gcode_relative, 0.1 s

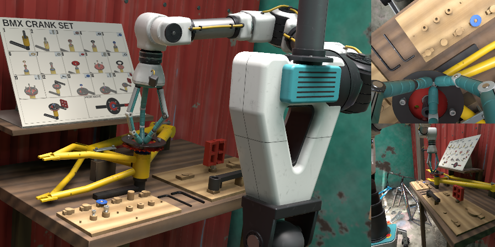R 516 -12 156, 0 0 -100, 82 57 0, 5, tips 0 -8 199, 8 5 199, -8 5 200. Base. Camera -675 800 531, 76 -61 -22, -60 -79 11

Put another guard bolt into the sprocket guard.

G91 G1 X0.0 Y0.0 Z0.0 A0.0 B0.1 C-11.4 S0.0
M100 (middle) 1.0 -0.1 0.2
